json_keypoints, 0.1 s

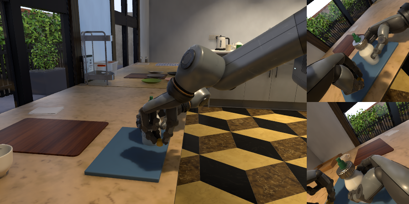R 560 281 69, 1 93 -38, 100 -1 1, 51, tips 17 10 124, 26 77 125, 6 78 125, -15 75 121. L 504 368 69, 1 0 -100, -98 20 -1, 9, tips 17 -31 124, 24 -56 125, 6 -56 125, -13 -40 61. Camera 332 902 313, 32 -91 -26, -94 -34 0
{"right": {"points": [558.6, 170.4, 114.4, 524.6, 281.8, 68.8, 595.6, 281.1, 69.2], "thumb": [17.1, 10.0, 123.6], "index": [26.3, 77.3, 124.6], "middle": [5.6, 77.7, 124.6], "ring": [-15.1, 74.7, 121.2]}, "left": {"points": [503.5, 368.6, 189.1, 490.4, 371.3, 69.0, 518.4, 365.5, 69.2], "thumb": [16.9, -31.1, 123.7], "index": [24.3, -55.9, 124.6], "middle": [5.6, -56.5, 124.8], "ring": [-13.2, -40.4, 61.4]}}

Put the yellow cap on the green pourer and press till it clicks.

{"right": {"points": [558.9, 170.5, 113.5, 532.2, 281.9, 68.0, 588.6, 281.2, 68.2], "thumb": [18.5, 39.0, 118.5], "index": [25.3, 61.2, 121.6], "middle": [5.6, 69.4, 122.5], "ring": [-15.1, 70.0, 120.4]}, "left": {"points": [508.7, 360.2, 238.9, 499.5, 362.0, 118.9, 519.1, 357.9, 119.0], "thumb": [17.9, -41.8, 120.9], "index": [23.3, -50.1, 122.6], "middle": [5.6, -51.9, 122.5], "ring": [-13.2, -40.4, 59.5]}}
